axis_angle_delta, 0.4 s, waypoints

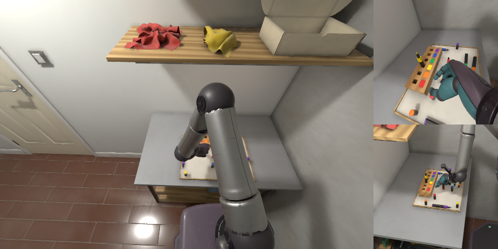R 515 93 116, 66 10 -74, 2 -99 -11, 13, tips 15 27 124, 15 67 125, 7 42 71, -10 40 64, -21 39 58. Base. Camera 20 157 868, 65 2 -76, 3 -100 0

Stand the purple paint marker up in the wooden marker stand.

position: -5.4 9.9 -4.4; rotation: 0.38 0.90 0.20 16.5; gripper: 1.3; thumb: 0.0 0.0 0.0; index: 0.0 0.0 0.0; middle: -0.1 0.1 0.2; ring: 0.0 0.0 0.2; little: 0.0 0.0 0.2
base: 0.0 0.0 0.0
